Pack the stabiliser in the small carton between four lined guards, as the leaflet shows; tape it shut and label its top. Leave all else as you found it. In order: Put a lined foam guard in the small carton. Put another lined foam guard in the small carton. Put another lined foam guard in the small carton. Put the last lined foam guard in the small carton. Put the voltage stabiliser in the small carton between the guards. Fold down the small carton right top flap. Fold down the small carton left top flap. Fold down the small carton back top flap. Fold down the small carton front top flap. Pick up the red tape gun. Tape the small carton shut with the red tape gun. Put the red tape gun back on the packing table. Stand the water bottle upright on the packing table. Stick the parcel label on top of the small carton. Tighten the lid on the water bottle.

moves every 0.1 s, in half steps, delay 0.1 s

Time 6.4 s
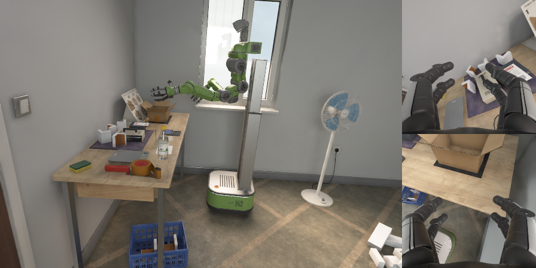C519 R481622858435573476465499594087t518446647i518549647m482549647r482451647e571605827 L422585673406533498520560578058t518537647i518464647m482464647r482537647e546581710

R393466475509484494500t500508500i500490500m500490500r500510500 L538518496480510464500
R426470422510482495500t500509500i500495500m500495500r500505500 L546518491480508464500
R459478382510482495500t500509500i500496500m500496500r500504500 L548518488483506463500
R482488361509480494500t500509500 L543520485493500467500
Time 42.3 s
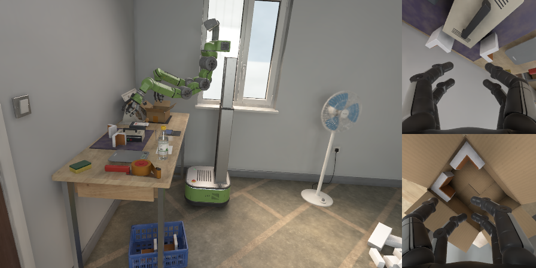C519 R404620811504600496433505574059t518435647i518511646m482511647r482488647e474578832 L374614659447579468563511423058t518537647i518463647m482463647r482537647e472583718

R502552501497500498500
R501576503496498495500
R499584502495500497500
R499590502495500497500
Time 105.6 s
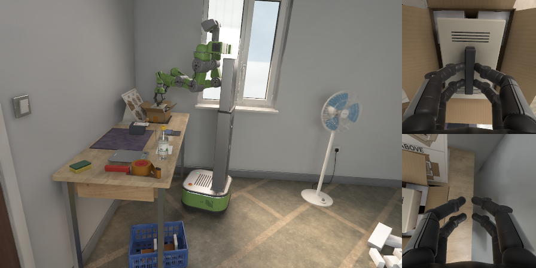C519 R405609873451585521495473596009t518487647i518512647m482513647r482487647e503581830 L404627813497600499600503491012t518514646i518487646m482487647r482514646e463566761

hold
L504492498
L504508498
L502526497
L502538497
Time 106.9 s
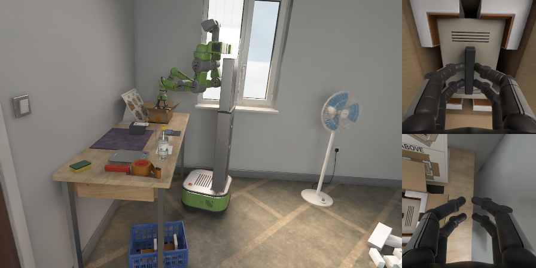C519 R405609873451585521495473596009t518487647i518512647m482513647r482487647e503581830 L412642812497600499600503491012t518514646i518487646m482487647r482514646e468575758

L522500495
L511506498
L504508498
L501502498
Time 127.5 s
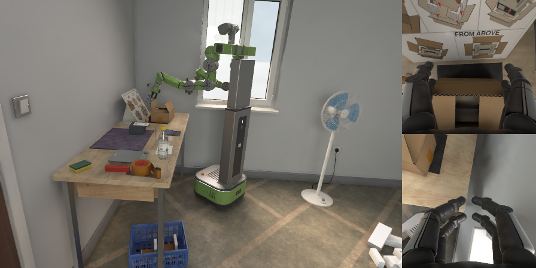C519 R468609884452587514483475595010t519487647i518513647m482513647r482487646e568582854 L387624815463593503509500600126t518574647i518426647m482425646r482575646e482578788

L575530493498500473500
L560542495499500476500
L543548496499500483500
L528548497499498490500
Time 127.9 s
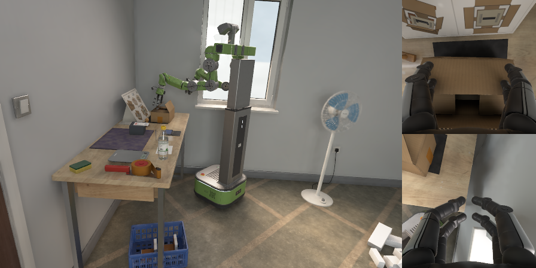C519 R468609884452587514483475595010t519487647i518513647m482513647r482487646e568582854 L401630814479598502509500600126t518574647i518426647m482426646r482574647e487578786

L520544498
L510530499
L506510499500500500500m500502501
L503484499
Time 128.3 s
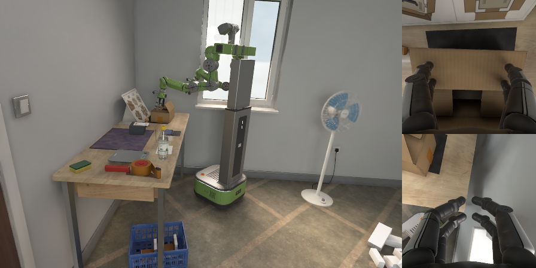C519 R468609884452587514483475595010t519487647i518513647m482513647r482487646e568582854 L405638814483599501508500600126t518574647i518426647m482425646r482575646e489580786

L503462499m500502501
L503436499r500499501
L503420499m500502501
L502412501e488466504
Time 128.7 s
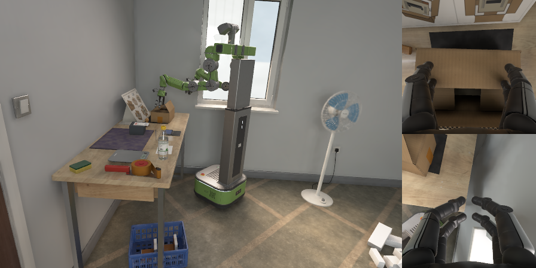C519 R468609884452587514483475595010t519487647i518513647m482513647r482487646e568582854 L405628813483598501508500600126t518574647i518426647m482426647r482574647e488575786

L502416501e484470507
L502430501m500499500
L501452498m500499499
L503474499
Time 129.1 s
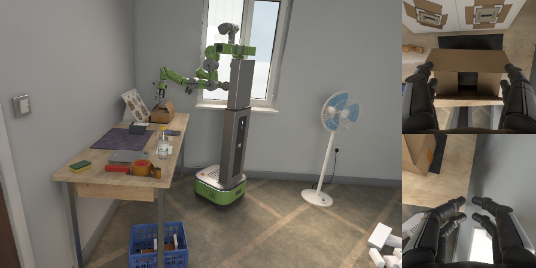C519 R468609884452587514483475595010t519487647i518513647m482513647r482487646e568581854 L405613814482598502508500600126t518574647i518426647m482427647r482574647e486570787

L503490499
hold
hold
R511498498t500495500i500506500m500506500r500494500 L503496499499512502500t500494500i500506500m500506500r500495500
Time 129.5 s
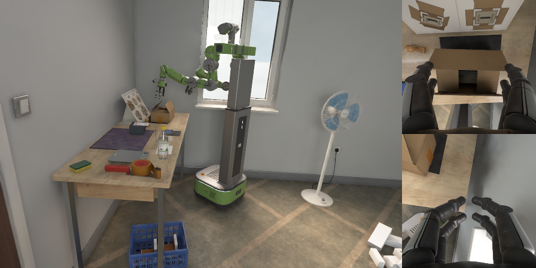C519 R468609884452587514483475595010t519487647i518513647m482513647r482487646e568581854 L405611813483598501508500600126t518574647i518426647m482427647r482574647e486569787

R517498496t500489500i500511500m500511500r500489500e508512498 L501492498495526504500t500489500i500511500m500511500r500489500e500500500
R519498496t500484500i500516500m500516500r500484500 L502488497492540505500t500488500i500511499m500512500r500490499
R517498496 L504484498491550506500i500504499m500504500r500492499
R511498498 L502480497492556509500t500501500i500503500m500503500r500497500
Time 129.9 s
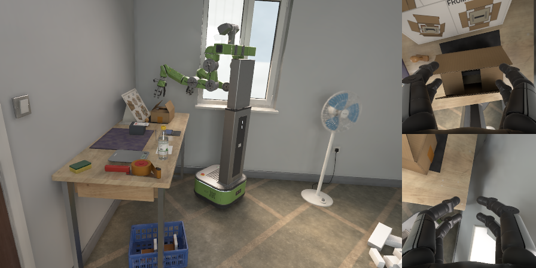C519 R471609883452587514483475595035t519474647i518525647m482525647r482475646e570583854 L405609813481598502529504595109t518562647i518437647m482438647r482563647e487569787

L502482497490558508500t500501500i500502500r500499500
L502484497490556508500t500500499
L500484496487556509500t500499500i500503500m500502500r500497500
L500486496486556510500t500493501i500512501m500512501r500488501
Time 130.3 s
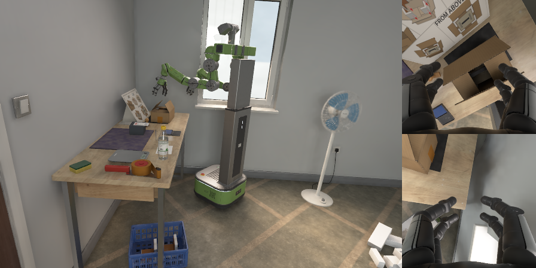C519 R472609883452587514483475595044t519470647i518530647m482530647r482470646e571583854 L405605812475597504569515571106t518562646i518440647m482440647r482560647e489572786

L502486497486556510500t500498500i500503500m500503500r500498500
L505484496485556509500i500497500m500497500r500503500
L503482495485556509500
L502484497486556510500r500504499
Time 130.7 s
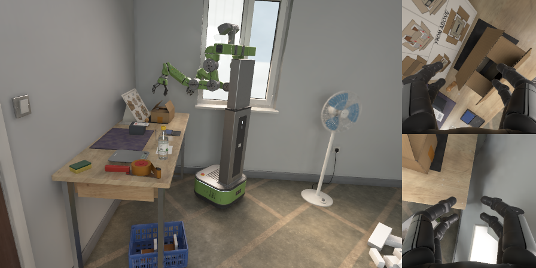C519 R472609883452587514483475595044t519470647i518530647m482530647r482470646e571583854 L405603812471595505588525540101t518560647i518442647m482442647r482558647e490574785

L502486497487554509500
L502484497485554509500
L502484497482556510500
L502484497481556512500
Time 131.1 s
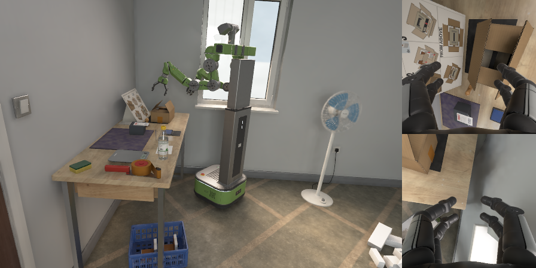C519 R472609883452587514483475595044t519470647i518530647m482530647r482470646e571583854 L404600811467594508594534500104t518560647i518440647m482440647r482560646e491575784

L502484497481554512500
L502484497481552512500
L502484497481552512500
L502484497481554512500
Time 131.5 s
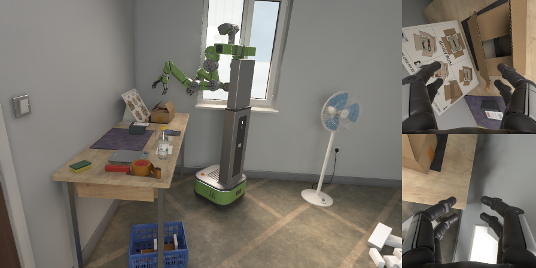C519 R472609883452587514483475595044t519470647i518530647m482530647r482470646e571583854 L404596811461592509580538454104t518560647i518440647m482440647r482560646e491578784

L502486497481554512500
L502484497480554513500
L502484497478552512500
L503484495477552514500
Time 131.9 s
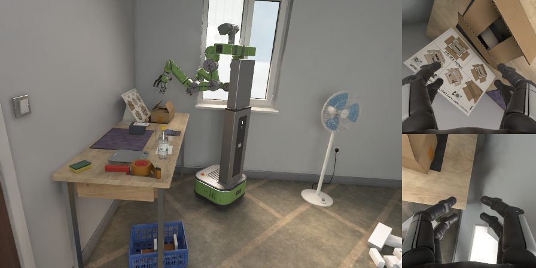C519 R472609883452587514483475595044t519470647i518530647m482530647r482470646e571583854 L404593810458590512556536425104t518560647i518440647m482440647r482560646e492580784

L500482496477552514500
L502484497477550514500
L502484497478546512500
L502488497482536510500
